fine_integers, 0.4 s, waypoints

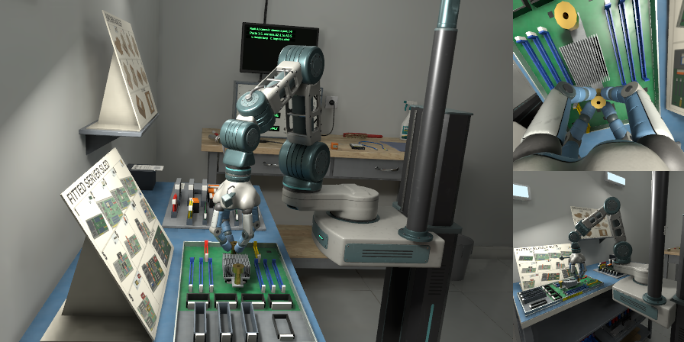R 426 231 66, -1 0 -100, 46 -89 0, 18, tips 0 -18 157, 19 0 157, 0 19 157, -19 0 157. Base. Camera 513 1277 486, -12 -97 -22, -99 11 7
42589,23102,6596,30503,7514,-116,1833,0,-1844,15660,1862,0,15683,0,1889,15684,-1879,0,15668,0,0,0

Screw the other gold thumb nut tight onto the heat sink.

42591,23120,6782,30593,-7042,-14,384,0,-629,15053,-144,0,14562,0,-107,14570,10,0,14598,23,0,-6
